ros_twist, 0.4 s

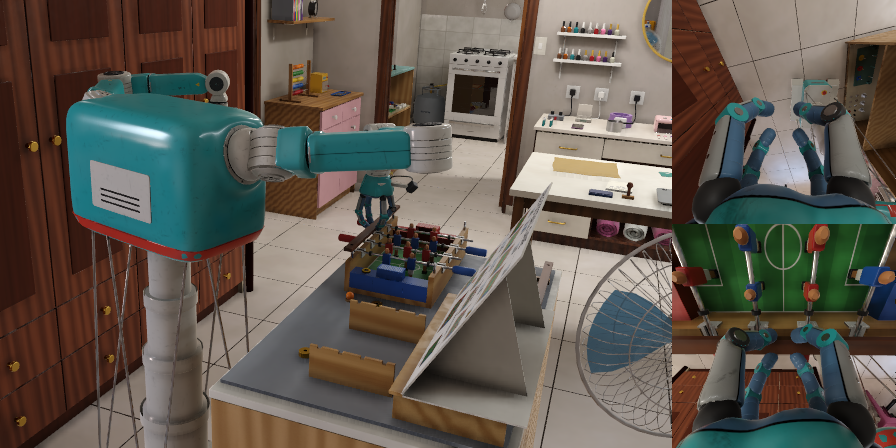R 355 -342 119, 1 1 -100, -84 54 -1, 25, tips 0 -19 122, 19 0 123, 0 19 123, -19 0 123. L 468 292 166, -1 0 -100, 71 -70 -1, 33, tips 0 23 123, 23 0 123, 0 -23 123, -24 0 123. Base. Camera -1022 -1163 675, 78 53 -33, 57 -82 4

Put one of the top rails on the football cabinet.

right_twist: {linear: {x: 0.001, y: 0.000, z: -0.012}, angular: {x: 0.00, y: 0.00, z: 0.00}}
right_gripper: {position: 0.011}
right_thumb: {thumb_x: 0.000, thumb_y: 0.000, thumb_z: 0.000}
right_index: {index_x: 0.000, index_y: 0.000, index_z: 0.000}
right_middle: {middle_x: 0.000, middle_y: 0.000, middle_z: 0.000}
right_ring: {ring_x: 0.000, ring_y: 0.000, ring_z: 0.000}
left_twist: {linear: {x: 0.000, y: 0.000, z: 0.000}, angular: {x: 0.00, y: 0.00, z: 0.00}}
left_gripper: {position: 0.033}
left_thumb: {thumb_x: 0.000, thumb_y: 0.000, thumb_z: 0.000}
left_index: {index_x: 0.000, index_y: 0.000, index_z: 0.000}
left_middle: {middle_x: 0.000, middle_y: 0.000, middle_z: 0.000}
left_ring: {ring_x: 0.000, ring_y: 0.000, ring_z: 0.000}
cmd_vel: {linear: {x: 0.000, y: 0.000}, angular: {z: 0.000}}
